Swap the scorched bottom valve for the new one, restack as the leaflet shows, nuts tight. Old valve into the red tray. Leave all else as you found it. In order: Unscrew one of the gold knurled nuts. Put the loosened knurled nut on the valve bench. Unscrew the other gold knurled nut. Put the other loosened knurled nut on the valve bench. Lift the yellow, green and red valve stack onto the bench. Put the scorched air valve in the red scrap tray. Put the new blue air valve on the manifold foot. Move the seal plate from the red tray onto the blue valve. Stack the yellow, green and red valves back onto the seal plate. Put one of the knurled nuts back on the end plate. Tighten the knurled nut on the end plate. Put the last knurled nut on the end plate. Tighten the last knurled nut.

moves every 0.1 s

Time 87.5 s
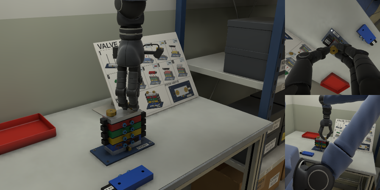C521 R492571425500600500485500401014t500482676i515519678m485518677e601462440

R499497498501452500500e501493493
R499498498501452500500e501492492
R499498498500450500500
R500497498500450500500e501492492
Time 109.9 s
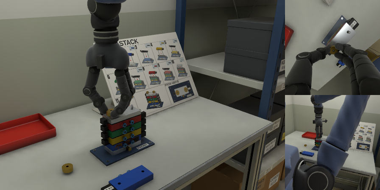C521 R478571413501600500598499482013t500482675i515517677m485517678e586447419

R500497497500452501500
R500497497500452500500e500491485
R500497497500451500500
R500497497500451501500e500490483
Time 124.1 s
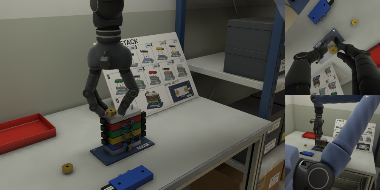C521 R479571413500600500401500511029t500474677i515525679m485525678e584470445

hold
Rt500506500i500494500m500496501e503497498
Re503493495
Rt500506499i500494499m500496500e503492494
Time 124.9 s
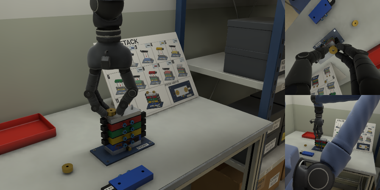C521 R479571413500600500400500505020t500478677i515520678m485520679e585465441

R500499499500478500500t500515494i500489496m500492496
R500498499500465500500e502496496
R500498500500456500500t500515494i500488496m500491496
R499498499501453500500t500516493i500487495m500490496
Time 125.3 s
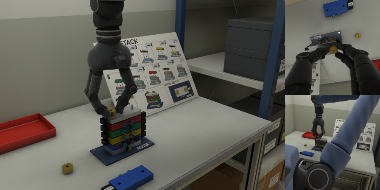C521 R479571414501600500412500453016t500480676i515519678m485518677e586464439

R499498500501455501500t500517493i500485495m500488496
R499498499500455500500i500486495m500489496
R499498499500453500500
R498498499500451500500e501492492
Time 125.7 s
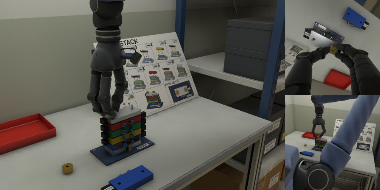C521 R479571414500600500462500407015t500481676i515519678m485518677e586462437

R499497499500451500500
R499497499501451500500
R499498498501452501500e501491490
R499498498500452501500
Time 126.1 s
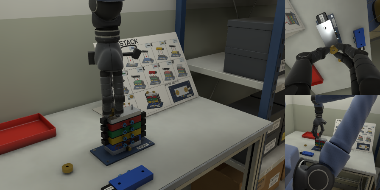C521 R478571414500600500534500406015t500481676i515519678m485518677e586457433

R499497498500451500500e500491489
R499498498501451500500
R499498498501452500500e501490488
R499497498500451500500
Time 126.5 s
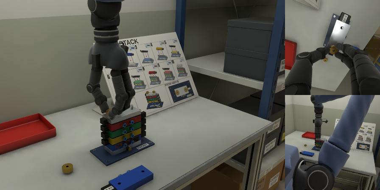C521 R478571414501600500588499452015t500481676i515519678m485518677e586453427

R500498498500450500500e501490487
R500498497500449501500
R500497497500449501500e502490486
R500498498500449500500
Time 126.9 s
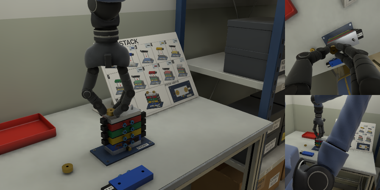C521 R478571413500600499597500525015t500481676i515518678m485518677e586448421

R501498498501449500500
R501498498501449501500e501490485
R501498498500448501500
R501498498500448500500
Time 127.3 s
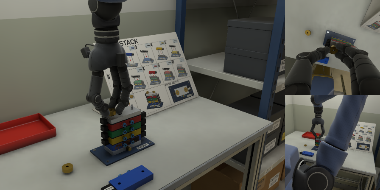C521 R478571412500600500552500585015t500481676i515518678m485518677e587444414

R501498499500449500500e500491483
R501497499500449500500
R501498499500449500500
R501498499500451500500
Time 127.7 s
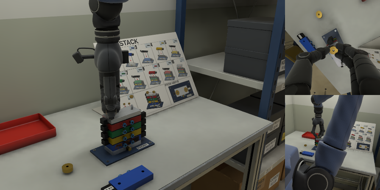C521 R479571412501600500479500598015t500481676i515518678m485518677e586440406

R501497499500460501500e501500500
R500498499500470501500e502507514
R500498500500484500500
Re499504507
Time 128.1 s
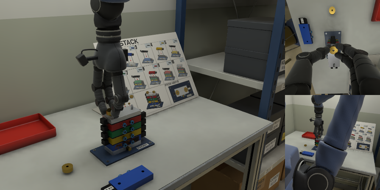C521 R479571413500600500445500584015t500481676i515518678m485518677e587440408

hold
hold
Rt500512495i500491497m500492497e500503506
Rt500503499i500497499m500498499e500506511
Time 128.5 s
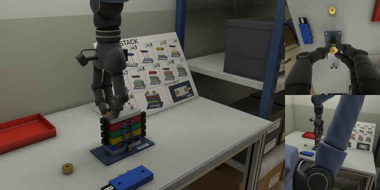C521 R479571413500600500445500584015t500480676i515518678m485518677e587441409

R499497499500504500500t500499500i500501500m500501500e500507514
R499496498500508500500t500498500i500502500m500503500e500509517
R500496498500518500500t500498500i500504500m500503500e500519531
R500497498500528500500t500497500i500505500m500504500e499531546
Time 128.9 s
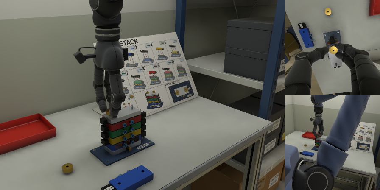C521 R479569412500600500463500593022t500477677i515521678m485522678e588446417

R499499499500538500500t500497500e495536549
R499499499500546499500i500502500
R499499498500549499500i500501500m500501500
R499498496501548500500t500499500i500501500m500501500
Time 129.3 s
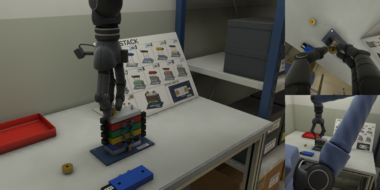C521 R478569413500600500529500596027t500475677i515524678m485524678e587456432

R499499498500548500500
R499499500500548500500e496511511
R499500501500548500500m500501500
R499499499500549499500e496510509
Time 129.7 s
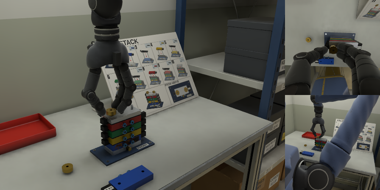C521 R478570413500600500585500553028t500474677i515525678m485525678e585461437

R499498499500548500500e497505505
R500499499500546500500e499502502
R501499499500545500500
R501499500500546500500
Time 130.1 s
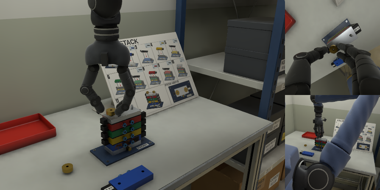C521 R478569413500600500599500487029t500474677i515525678m485525678e585463439

R500499501500547500500e498510510
R500499500500548500500
R501499499500549500500e497509508
R501499499500548500500
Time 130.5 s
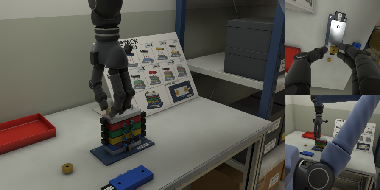C521 R478570414500600500566500425029t500474677i515525678m485525678e584467442

R501499499500548500500e498509508
R501499499499548500500
R501499499499548500500e498509508
R502499499500549499500
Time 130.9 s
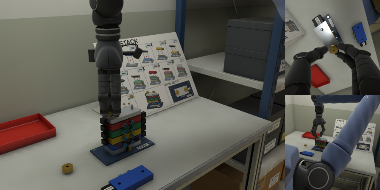C521 R479570414500600500500500400029t500474677i515525678m485525678e584470446

R501498498500549499500
R501499498500547500500e499509507
R501499498500545500500e503495496
R501498497500545500500e503492494
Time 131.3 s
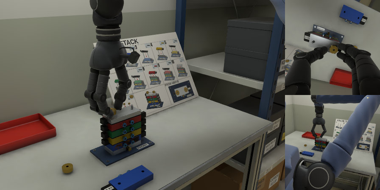C521 R479570414500600500435500424029t500474677i515525678m485525678e583471446

R501497496500547500500
R501499498500547500500e499508507
R501500499500546500500
R500499498500542500500e501500499
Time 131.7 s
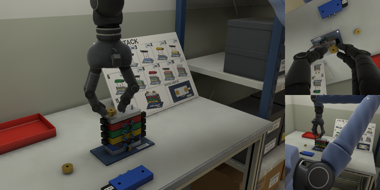C521 R479570414500600500402500482029t500474677i515525678m485525678e583473448

R500501497500532500500e504490492
R500500497500522500500e505487490
R501500498500511500500
hold
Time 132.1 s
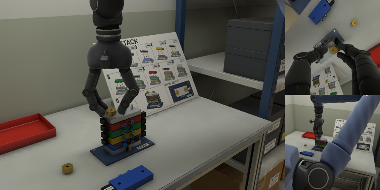C521 R480570413500600500400500510029t500474677i515525678m485525678e584468444

hold
hold
Rt500505500i500495500m500496500e502497497
Re503493494
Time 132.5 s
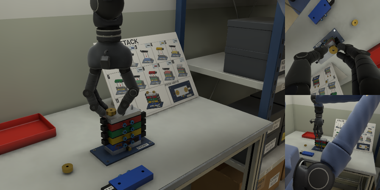C521 R480570413500600500400500509025t500476677i515523678m485523678e585468443

R499498499t500505500i500495500m500496500e503492493
Rt500505500i500495500m500496500e502493494
R500499499500498500500t500501500i500495500m500496501
R500499499500496500500i500499500m500496501
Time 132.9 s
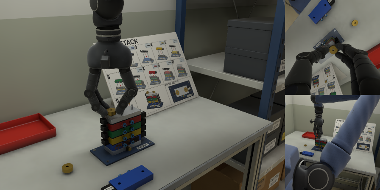C521 R479570413500600500400500507018t500479677i515519679m485519678e585464440

R500499499500488500500m500495500
R500499499500478500500t500506498i500496499m500498499
R500499499500465500500t500513495i500490496m500494497
R500499500501456501500t500518493i500486495m500491496
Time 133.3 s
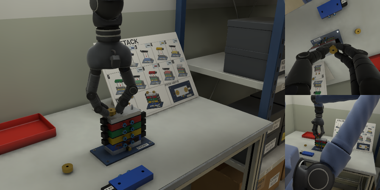C521 R479570414500600500405500468015t500480677i515518678m485517678e585464440

R500498500501452501500t500519492i500485494m500489495
R499498500500451500500
R499498500500451499500t500517493e500492491
R499498499501451500500m500489496
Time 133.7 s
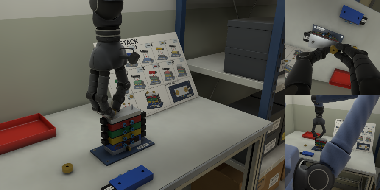C521 R479570414500600499450500413014t500481676i515518678m485517677e586461437

R499498499501451500500e501490490
R499498499500451500500
R499498499500452500500e501491490
R499498499501452501500
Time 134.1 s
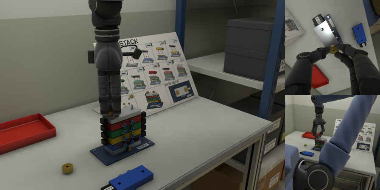C521 R478570414500600499520499402014t500482676i515519678m485517678e586457433

R499498498501451501500e501490488
R499498498501451500500
R499498498501451500500e500490487
R499498498500450500500
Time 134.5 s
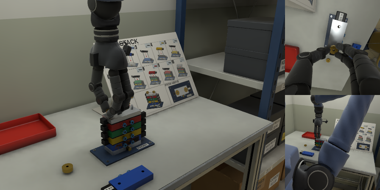C521 R478570414500600500581500441014t500482676i515518678m485517678e586452427

R500498498500449500500e501490487
R500498499500449501500
R500498498501449501500e501490486
R500498499501449500500
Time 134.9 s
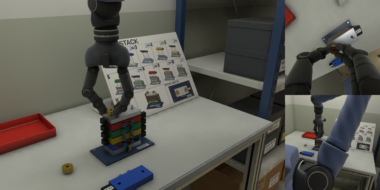C521 R478570413500600500599500513014t500482676i515518678m485517678e586448421

R500498498501448500500e500489483
R500498499500449500500
R501498499500449501500e501490484
R500498499500449501500
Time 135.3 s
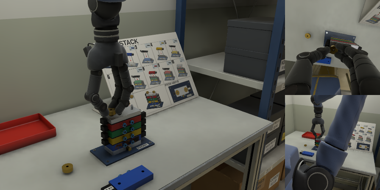C521 R478570413500600500563500578014t500481676i515518678m485517678e586443413

R501498499500449500500
R501498500500448500500e499491483
R500498499500449500500
R500498499500451501500
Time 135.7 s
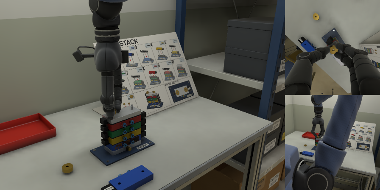C521 R479570412501600500492500600014t500481676i515518678m485517678e586439405

R500498500500455501500e500497492
R500498500500462501500e501503506
R500498499501473500500e502508516
R499498499500487500500
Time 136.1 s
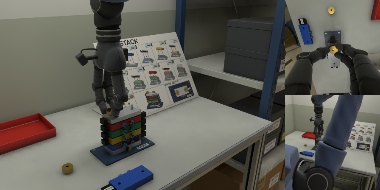C521 R479570413500600500446500584014t500481676i515518678m485516678e587439406

hold
hold
Rt500515494i500488496m500490496e499503506
R499498499501501500500t500506498i500495499m500496499e500506511
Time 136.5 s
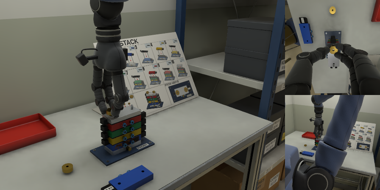C521 R479570413500600500445501583014t500481677i515518678m485516678e587440407

R499497499501504500500t500499500i500501500m500501500e500507514
R499497499500508500500t500498500i500502500m500502500e501509517
R498497498500518500500t500498500i500503500m500503500e501518531
R499497498500529500500t500497500i500504500m500504500e500530547
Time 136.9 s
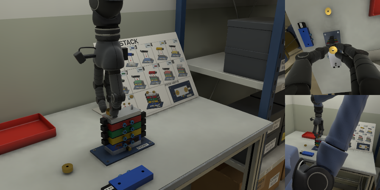C521 R479569413500600500461500592020t500477677i515520678m485520678e588444415

R499498498500539500500t500495500i500505500m500506500e497536552
R499499499500546500500m500506500
R499499498500548499500t500498499m500504500
R499498497500549499500m500501500
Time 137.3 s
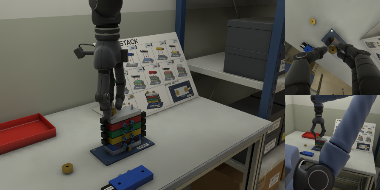C521 R478569413500600500528500596029t500473677i515524678m485525678e587455431

R499499498500549500500
R499500500500548500500e497511511
R499499500500548500500
R499499499500548500500
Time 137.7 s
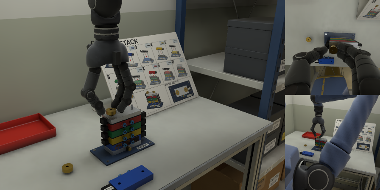C521 R478569413500600500584500554029t500473676i515525678m485525678e586460435

R500499499500548500500e497509510
R500499500500546500500e498504504
R500499499500545500500e498502502
R500499499500546500500
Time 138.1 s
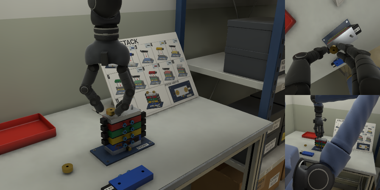C521 R478569413500600500599500488029t500473676i515525678m485525678e585462438

R501499500500548500500e498509509
R501499500500549500500
R501498499500549500500e498510509
R501499499500548500500
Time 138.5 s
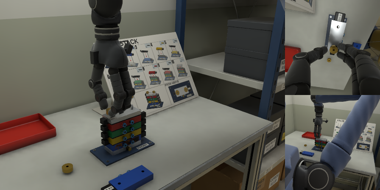C521 R478569414500600500566500425029t500473676i515525678m485525678e585466441

R501499499500548500500e498509509
R501499500499549499500
R501498499499549500500e498509508
R501499499500548500500
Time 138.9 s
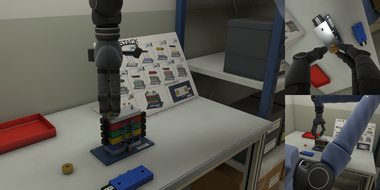C521 R479569414500600500499500400029t500473676i515525678m485525678e584469445

R502498498500548500500e498509507
R501499498500547500500
R501500498500546500500e498506505
R501499497500545500500e502494495
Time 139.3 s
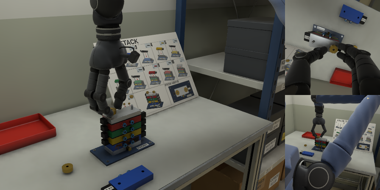C521 R479570414500600500435500424029t500473676i515525678m485525678e583472447

R501498497500544500500e503493495
R501498497500545500500
R501499498499547500500e499509507
R500500499499545500500e499507505
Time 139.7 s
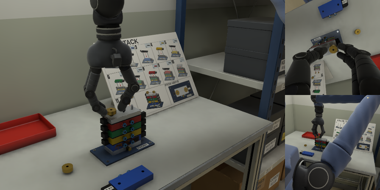C521 R479569414500600500402500482029t500473676i515525678m485525678e584472447

R500500498500534500500e501498499
R500501497500522500500e502492494
R500500497500511500500
hold
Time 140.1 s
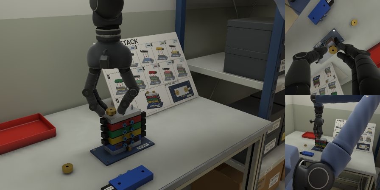C521 R479570413500600500401500511029t500473676i515525678m485525678e584469445

hold
R501499498t500504500i500495500m500495500e502497497
Re503493494
Rt500504500i500495500m500495500e503492493
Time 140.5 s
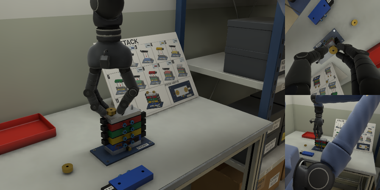C521 R479570413500600500401500511022t500477676i515521678m485521678e585468443

R500499498500499500500t500504500i500494500m500495500
R500499499500498500500t500504501i500494500m500499500e502496497
R500499499500496500500t500504501i500494500
R500498499501488500500t500503498i500497498m500496498
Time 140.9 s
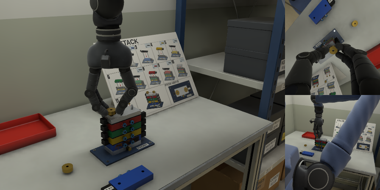C521 R479570413500600500400500505018t500479678i515518679m485521679e585465441

R500499499501478500500t500511495i500491496m500489496
R500499499500465500500t500514493i500488494m500487495e502496496
R500499500500456500500t500516493i500487495m500487496
R500498500500454500500t500517492i500486494m500487495
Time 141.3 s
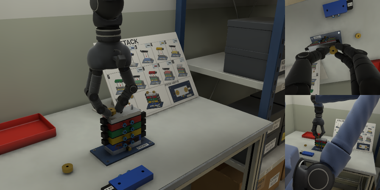C521 R479570413500600500412500453015t500480676i515516678m485518677e586463439

R499498500500455500500t500519492i500485494m500485495
R499498500500454500500
R499498499500453500500m500486495
R498498499501452500500e501493493
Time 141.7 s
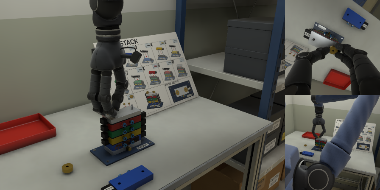C521 R479570414501600499462500407014t500480676i515516678m485518677e586461437

R498498499501451501500
R498498498501451501500e501491490
R498498499500451500500
R498498498500451500500e500490488
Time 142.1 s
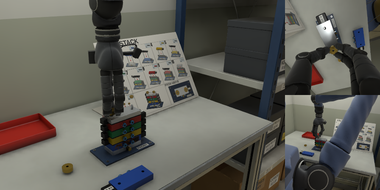C521 R479570414500600499533499406014t500481676i515516678m485518677e586457433

R498498498501451500500
R498498497501451501500
R498498497500451500500e501491489
R499498497500451500500
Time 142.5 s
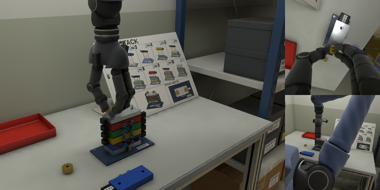C521 R478570414501600499588499452014t500481676i515517678m485518677e586453427

R499498497501450501500e501490486
R499498496500449501500
R499498496500449500500e500490486
R500498496500449500500e500489485
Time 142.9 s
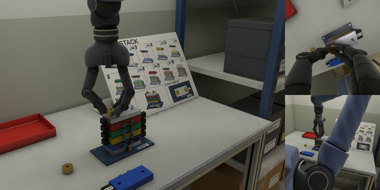C521 R478570413501600500597499525014t500481676i515517678m485518678e586448421

R500498496501449501500e501490485
R501498497500448501500e502491486
R501498497500448500500
R501498497500449500500
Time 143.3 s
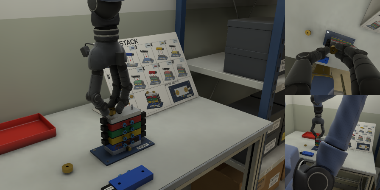C521 R478570413501600500552499585014t500481676i515517678m485518678e586443413

R501498497500449500500e501491485
R502498498500449501500
R502499498500449500500e500491483
R501498499500451500500
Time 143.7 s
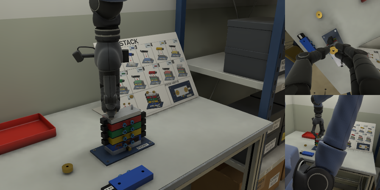C521 R479570412500600500479500598014t500481676i515517678m485518678e587439406

R501496498500460500500e501500501
R501495499500471500500e504507516
R501497499500484500500e502507515
hold
